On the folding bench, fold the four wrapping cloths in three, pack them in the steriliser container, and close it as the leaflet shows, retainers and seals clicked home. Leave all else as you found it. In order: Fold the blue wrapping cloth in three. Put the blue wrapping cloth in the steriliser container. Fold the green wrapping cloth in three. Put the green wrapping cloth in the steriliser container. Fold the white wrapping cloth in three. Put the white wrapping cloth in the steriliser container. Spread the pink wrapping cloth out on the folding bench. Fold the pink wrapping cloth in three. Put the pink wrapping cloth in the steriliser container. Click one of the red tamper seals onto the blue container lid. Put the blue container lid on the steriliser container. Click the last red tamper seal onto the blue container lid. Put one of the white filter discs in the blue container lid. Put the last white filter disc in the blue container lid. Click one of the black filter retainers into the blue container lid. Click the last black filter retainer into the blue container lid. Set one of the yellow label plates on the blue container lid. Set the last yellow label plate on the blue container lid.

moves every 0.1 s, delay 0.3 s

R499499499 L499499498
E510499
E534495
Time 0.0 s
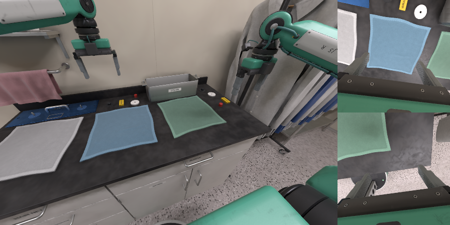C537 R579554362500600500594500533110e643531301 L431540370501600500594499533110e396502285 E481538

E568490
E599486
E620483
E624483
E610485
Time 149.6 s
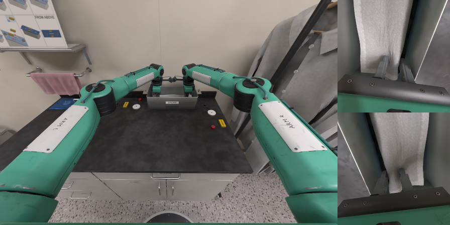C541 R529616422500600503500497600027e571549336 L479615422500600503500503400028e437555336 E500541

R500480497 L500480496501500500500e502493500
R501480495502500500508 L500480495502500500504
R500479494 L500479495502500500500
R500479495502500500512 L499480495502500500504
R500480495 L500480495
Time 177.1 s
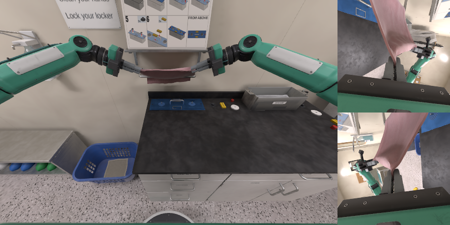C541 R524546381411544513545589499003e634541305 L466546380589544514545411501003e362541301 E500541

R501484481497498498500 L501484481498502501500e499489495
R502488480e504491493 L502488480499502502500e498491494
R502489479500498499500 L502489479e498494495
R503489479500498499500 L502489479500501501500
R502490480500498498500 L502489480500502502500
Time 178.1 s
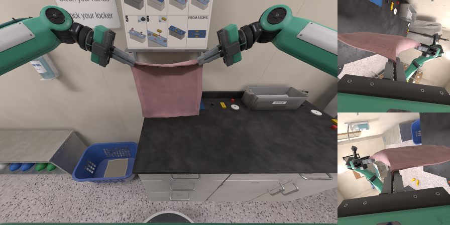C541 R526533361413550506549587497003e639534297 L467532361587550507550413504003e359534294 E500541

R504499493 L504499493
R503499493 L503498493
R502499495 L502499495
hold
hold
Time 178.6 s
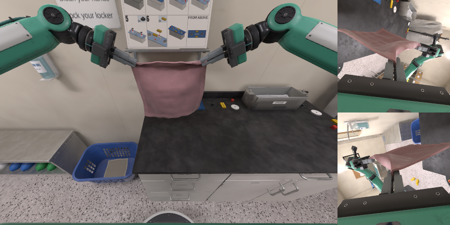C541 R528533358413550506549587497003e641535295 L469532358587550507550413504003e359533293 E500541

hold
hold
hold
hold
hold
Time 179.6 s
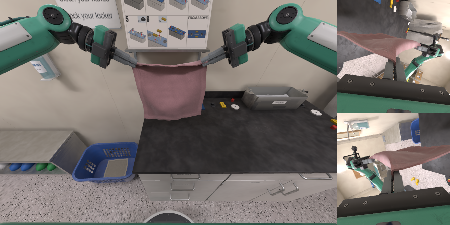C541 R528533358413550506549587497003e641535295 L470532358587550506550413504003e359533293 E500541

hold
hold
hold
hold
hold
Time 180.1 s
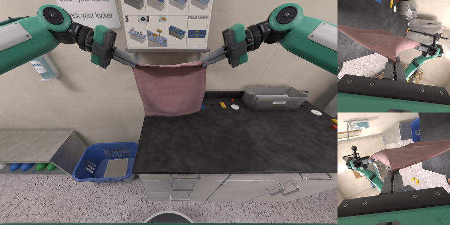C541 R528533358413550506549587497003e641535295 L470532358587550506550413504003e359533293 E500541

hold
hold
hold
hold
hold
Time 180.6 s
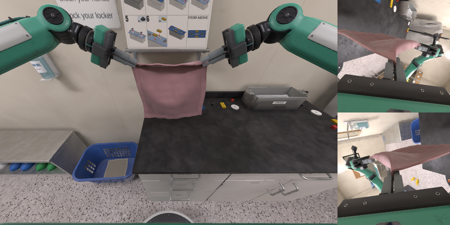C541 R528533358413550506549587497003e641535295 L470532358587550506550413504003e359533293 E500541

hold
hold
hold
hold
hold
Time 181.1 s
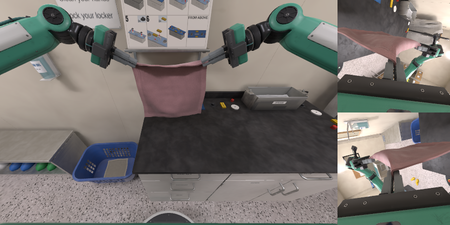C541 R528533358413550506549587497003e641535295 L470532358587550506550413504003e359533293 E500541

hold
hold
hold
hold
hold
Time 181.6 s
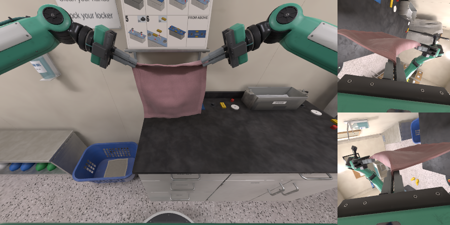C541 R528533358413550506549587497003e641535295 L470532358587550506550413504003e359533293 E500541

hold
hold
hold
hold
hold
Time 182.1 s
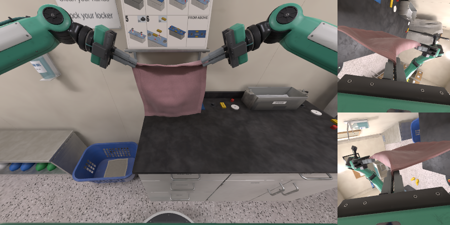C541 R528533358413550506549587497003e641535295 L470532358587550506550413504003e359533293 E500541

hold
hold
hold
hold
R504504512500502499500e497498504 L504504512500498500500
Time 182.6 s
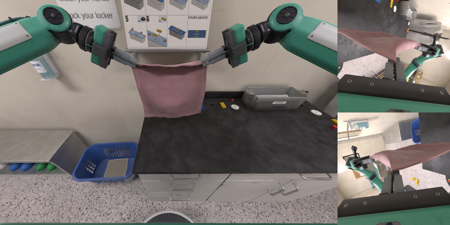C541 R528533358413550506549587497003e641535295 L470532358587550506550413504003e359533293 E500541

R508509526500504499500e494499508 L508509526500496500500
R511512533500505500500e494502509 L511512533500496500500
R511512533500505500500 L510512533500496501500
R510510532500505500500 L510511531500495501500e516497517
R509510530500504500500 L509510529500495500500
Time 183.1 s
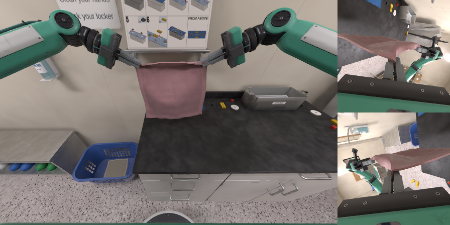C541 R531536368414550509550587494003e640535297 L472536367586550510549413506003e362533298 E500541

R508513527501503499500 L507512526501496500500
R507515525501503499500 L506515525
R506517524 L506517524500498500500
R506516523500502500500 L506516524
R506516523500502500500e491505512 L505516523500498500500e515506514
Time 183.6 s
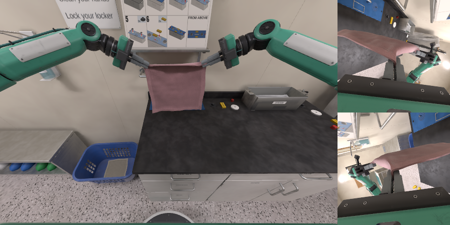C541 R536544384415551515550586491003e636538302 L477543384585550516549414509003e370534307 E500541

R506515522500502500500 L505516521e514505513
R504513514 L504513513
R502510505 L502510505
R502508501 L501508501
R502508500 L501507501
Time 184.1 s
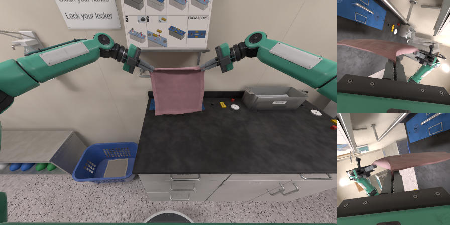C541 R538553396415550517549586490003e632542307 L480552395585550517549414510003e376538313 E500541

R502508501 L502508501
R502509501 L502509501500499500500
R501512497 L501512496
R500515491 L499515491
R500515488 L499516488
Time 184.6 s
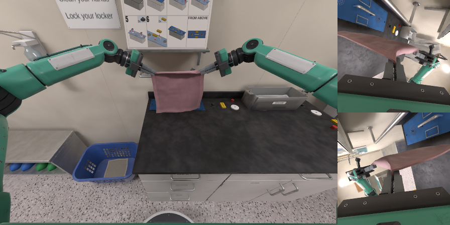C541 R539558397415550517549586490003e633545307 L481557397585550518549413511003e377541315 E500541

R500515488 L499516488
R500516487e505505495 L499516486500501500500e494505496
R499517485500499499500 L499516485
R500515483 L499515483500501501500
R500515483500499499500 L500516482500502501500
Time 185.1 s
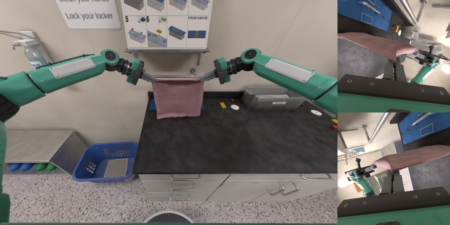C541 R539567392415550517549586490003e637548304 L481566392585550518549413511003e373544312 E500541

R500516483500498499500 L500515483
R500517483 L499516484500501501500
R499516483500499499500 L499516483500502501500
R500515484500499499500 L499515483
R500516483499498499500e504504495 L499515483500501500500
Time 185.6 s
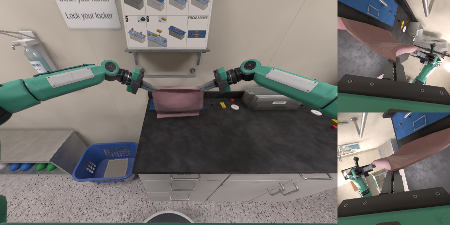C541 R540576383416552515551586491003e641552299 L481575383584551516550414509003e369547309 E500541

R499516483e503503496 L500516483500501501500
R500516484500499499500 L500516483500502501500
R500515484500498499500 L499516484e498504498
R500515483 L499515483499501501500
R500516483500499499500 L499515483499501501500
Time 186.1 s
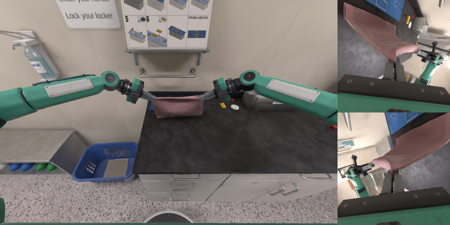C541 R540585375416553513552585492003e645554295 L481584375584552514552415508003e365551306 E500541

R500516482500498499500 L500516482500502501500
R499516482500498499500 L500516482500502501500
R500517482500499498500 L500516482500502502500
R500516482500498498500 L500516481
R500516482 L499516481500501502500
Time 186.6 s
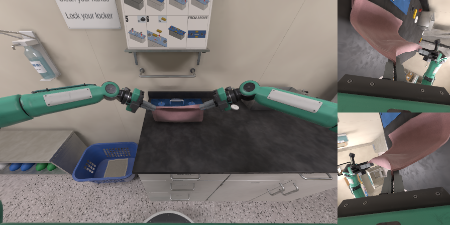C541 R540594366416554511554584493003e647557290 L481593366584554511553416507003e363553303 E500541

R499516482499498498500e503500496 L499516482500502502500
R499516481 L500516482
R499515482500499498500 L499516482499502501500
R500517482500498498500 L499516482500502502500e498500498
R500516482 L500515482
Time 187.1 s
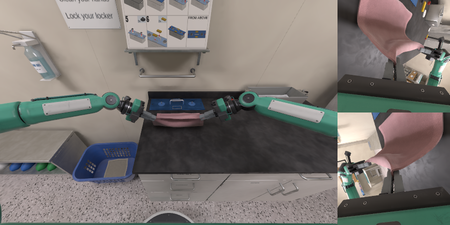C541 R539603357418556508556583495003e650559287 L481603357582556509556417506003e360555301 E500541

R500516482500498498500 L500515481500501502500
R500516481 L500516481499502502500
R499514483500498498500 L500514483499502502500
R499512483500498498500 L500513483500502502500
R499511484499498497500 L500511483501502502500
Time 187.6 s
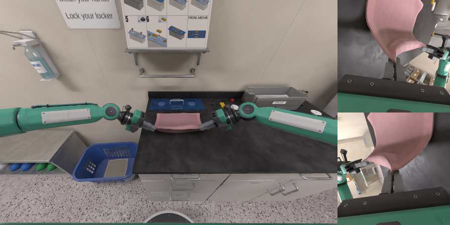C541 R540612348419559505559581496003e652561283 L481612348581559506559419504003e359556299 E500541

R499511483499498497500 L500511483500503502500
R499511483500497498500 L500511483500503503500
R500511483500497498500 L500511483500503503500
R500511483500498497500e501499499 L500511483500502502500e502498503
R500511484500498497500e501498499 L500511484500502502500
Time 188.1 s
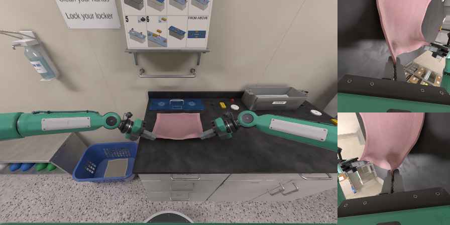C541 R539619339422562502562578498003e653562281 L481619339578562502562422502003e359556299 E500541

R499509485e500500499 L499509485500501502500
R499507487500499498500 L499506486500501503500
R499505487500500497500 L500505487
R500505488500500497500 L500505488500500502500
L499503493
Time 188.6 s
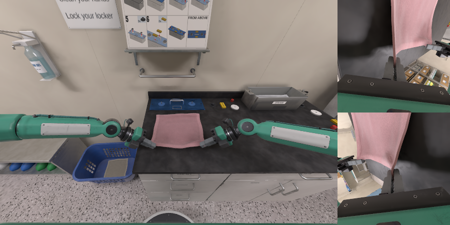C541 R539625331424565499565576500003e654563279 L481624331576565500565424500003e359555300 E500541

R500500497
hold
L500499499
hold
R500499499500500500505 L500499499500500500505
hold
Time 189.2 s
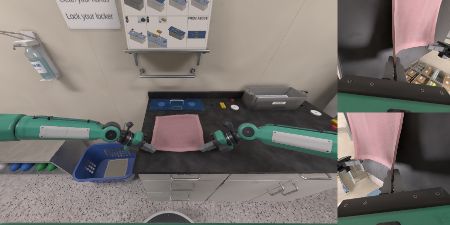C541 R539626328426567499567574500003e654562278 L481626328575567500567425500003e360553300 E500541

R500499500500500500505 L500499499500500501505
hold
R500499499501500500506 L499499499500500500506
L499499498
R501499499500501500500 L498498498
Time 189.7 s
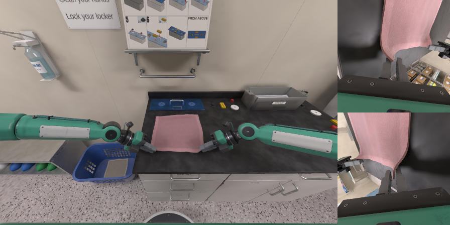C541 R539626329426567499567574500012e654562278 L481626328574567500567426500012e360553300 E500541

R508498499 L492498499
R515498498 L485498499
R518498498 L482498498
R518498498 L481498498
R518498498 L481499498
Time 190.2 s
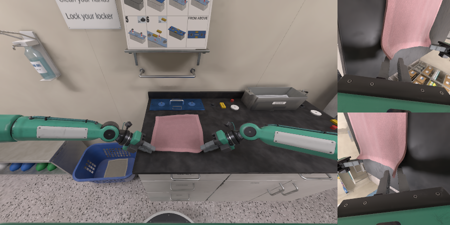C541 R543626328426567500567574500018e655562274 L478625328574567500567426500018e357554296 E500541

R517497499501499500506 L482498500501500501506
R514492502503497497500 L486492503503503503500
R510487507505495494506 L489486507505505506506
R508483510506494493500 L491483510506506507500e503484503
R508484509506494493500 L492485509506506507500
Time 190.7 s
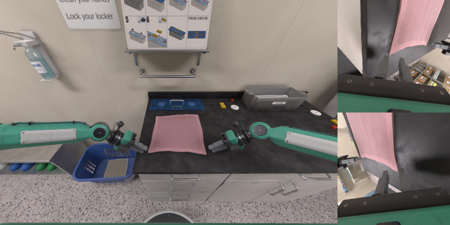C541 R552624329427568500568573503024e658562267 L469624328573568500568427498024e351556288 E500541

R505490504504496496500 L495490504504504504500
hold
L500499499
hold
R500499500
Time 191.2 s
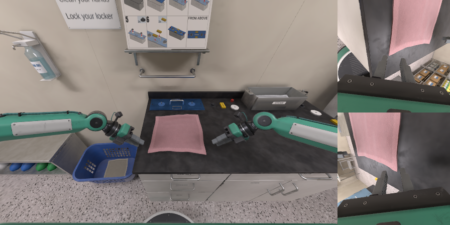C541 R555618332433574500573566514030e658560268 L465618332567574500574434487030e351550288 E500541

hold
R499498502502497498503 L501498502502503502503
R496495507504493495500 L504496507505507505500
R495494511506490493503 L506494511507511506503
R496494512507489493500 L506494513507512507500
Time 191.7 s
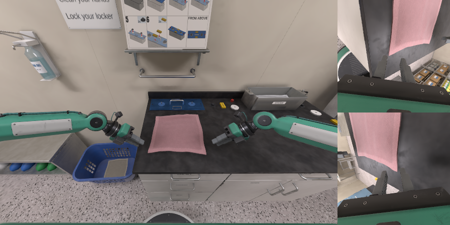C541 R555618333434575500574566516033e658559269 L465618332566575500574435485033e352550289 E500541

R496494512507488493503 L505494512507511507503
R495492512507488493500e489488523 L506493512507511507500
R495492512507489493500e489488523 L506493512507511507503e518489519
R496493512507489492500 L505493512507512507500e516488517
R496494512507489492505 L505494512507512507503e517489517
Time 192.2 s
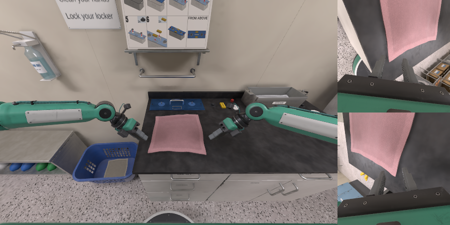C541 R553615339444583497575553539039e653556280 L469614339556583497576448462039e359545298 E500541

R496493512507489493500 L505494512507511507500
R495492512507489493503 L506493513507511507503
R495493512507489493500 L506494512507511507500
R495493513507489493503 L506494512507511507500
R496493513507488492500 L505493513507511507500
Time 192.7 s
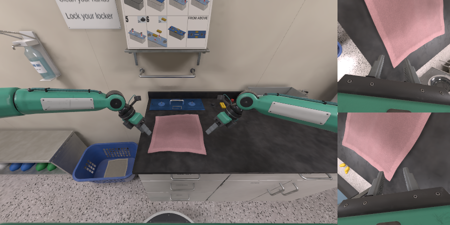C541 R551612346456590497571536560047e648552290 L472611346544590497571464440048e368539307 E500541

R495495513506488493500 L506494512506512506500
R492498513504487493500 L508498511505513506500
R491501513503487493500 L509501510504514506503e523496516
R491502513503487494500 L509502510503513506500e523495515
R491502513503487494500 L509502510502513507500
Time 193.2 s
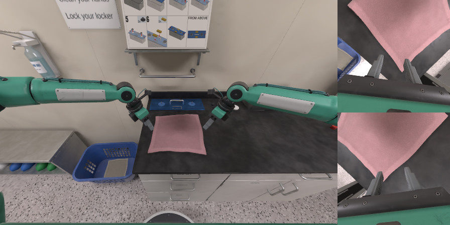C541 R548610354469595499558520579050e640548300 L475609353532595499559480422048e377536314 E500541

R491502513502486493500 L510501510502514507500
R491502514502486493500e479494520 L510501510503514506500
R491502514503487494500 L509501510503513506500
R490500514503487494500 L509501510503513506500
R491501513503486493500 L509501510503514506500
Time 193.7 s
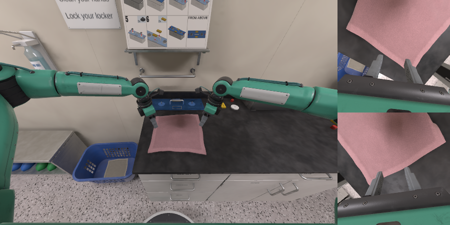C541 R543611362481598496538511592050e630546310 L480610359520598497538489408051e389533321 E500541

R491501514503486493500 L509501511503514507500
R491502514503487493500 L509501511503513507500
R490501514503487494500 L510501510503513506500e525498509
R491501514503486494500 L509501511502514506500e524498508
R493500511502489495500 L507500508502511505500
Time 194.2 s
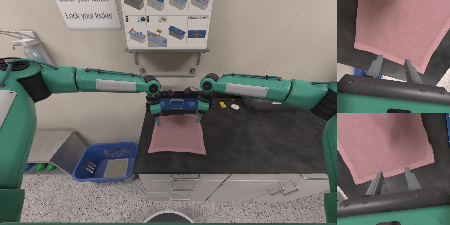C541 R538612370493600498514503599050e619544319 L486611365507600498515497401051e401533327 E500541

L503500503
R499499500
hold
L500499499
R500503500 L500503503500501500500
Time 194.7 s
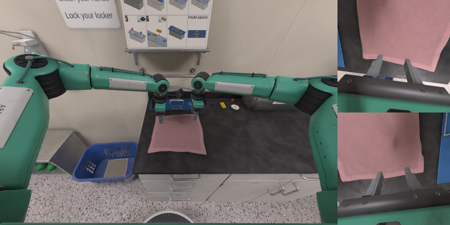C541 R535613374500600500500500600050e612544323 L489612369500600500500500400051e409532329 E500541

R501510502500501500500 L501510509
R501516503500502500500 L502515514500502500500
R501517503500503500500e495507504 L502517515
R502516502 L502516515501502500500
R502516502501502500500 L501515515501502500500
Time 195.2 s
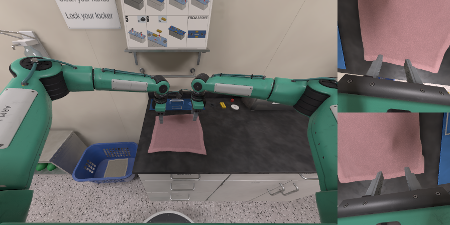C541 R536617376500600500501500600050e612546323 L489616373500600500498500400051e411535331 E500541

R501516501501502500500 L501515511500502500500
R500515500 L501515505
R500515500 L500515500
R499514499 L499514499e502507501
R499511498 L499511499e503505501
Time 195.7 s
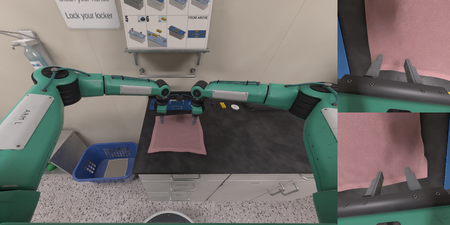C541 R537626377500600501505499600050e611550324 L490625379500600500495500400051e415542333 E500541

hold
hold
L500499498
R500499499
R500500500 L500500499
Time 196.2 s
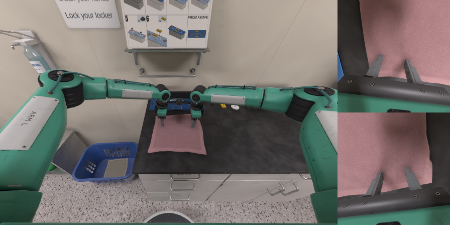C541 R536631377500600501505499600050e611552324 L490630380500600500495500400050e415544333 E500541

R500501500 L500501499
R499502499 L500502499
R499502499 L499503499
R500502499 L499503499
R500503499
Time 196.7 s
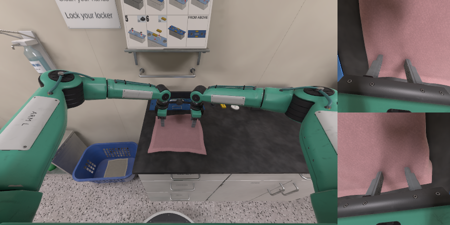C541 R537632377500600501505499600050e611553324 L490630379500600500495500400051e415544333 E500541

R500503499 L499502499
L499503499500500500497
L499502499500500500490
R500503499 L499502499
R500503499500500500493
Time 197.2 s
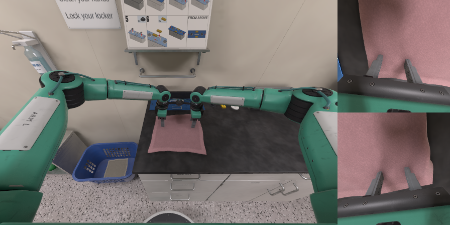C541 R537632377500600501505499600050e611553325 L490631380500600501495501400049e415545334 E500541

hold
R500502499
hold
R500503499500500499493 L499503498499500500496
hold
